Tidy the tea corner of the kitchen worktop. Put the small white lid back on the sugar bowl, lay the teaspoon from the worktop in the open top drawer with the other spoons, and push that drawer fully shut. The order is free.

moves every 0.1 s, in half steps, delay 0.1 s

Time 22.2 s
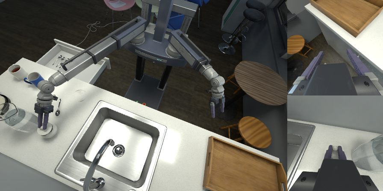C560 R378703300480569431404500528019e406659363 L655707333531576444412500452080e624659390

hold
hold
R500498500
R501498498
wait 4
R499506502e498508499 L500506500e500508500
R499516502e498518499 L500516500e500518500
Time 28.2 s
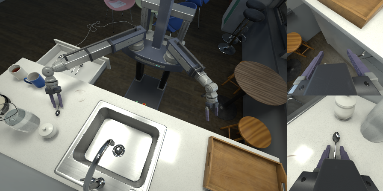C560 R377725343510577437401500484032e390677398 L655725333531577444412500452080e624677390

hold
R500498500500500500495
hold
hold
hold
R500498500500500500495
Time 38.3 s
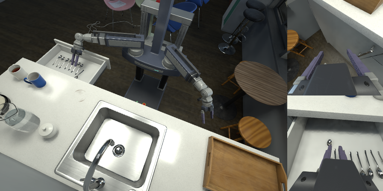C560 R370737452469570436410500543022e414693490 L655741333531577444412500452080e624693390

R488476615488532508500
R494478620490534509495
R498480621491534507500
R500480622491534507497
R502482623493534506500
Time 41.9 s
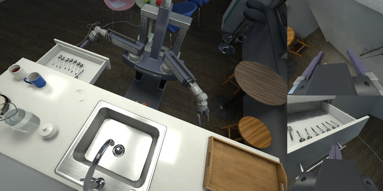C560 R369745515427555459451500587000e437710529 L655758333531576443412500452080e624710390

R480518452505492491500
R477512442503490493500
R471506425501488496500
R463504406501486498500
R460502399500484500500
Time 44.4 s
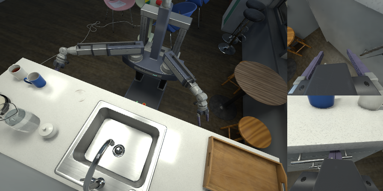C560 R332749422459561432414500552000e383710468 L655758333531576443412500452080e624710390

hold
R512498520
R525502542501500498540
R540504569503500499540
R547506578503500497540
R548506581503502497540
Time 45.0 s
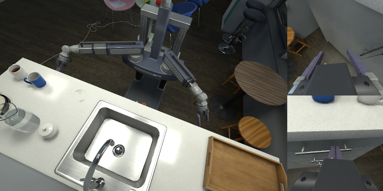C560 R336749428459562432414500552003e386710474 L655758333531576443412500452080e624710390

R545506573503500497540
R536506561503500499540
R528504545503500499540
R516502525503500499540
R506502511500500500532
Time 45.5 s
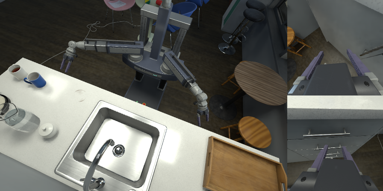C560 R346751444460564434415500552052e396710486 L655758333531576443412500452080e624710390

R500500500500500500500
hold
hold
hold
hold
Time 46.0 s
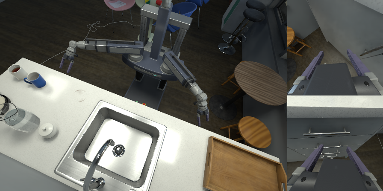C560 R346751445460564434415500552080e396710487 L655758333531576443412500452080e624710390

R500500500
hold
hold
hold
hold
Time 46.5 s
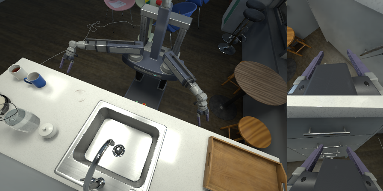C560 R346751445460564434415500552080e396710487 L655758333531576443412500452080e624710390

done
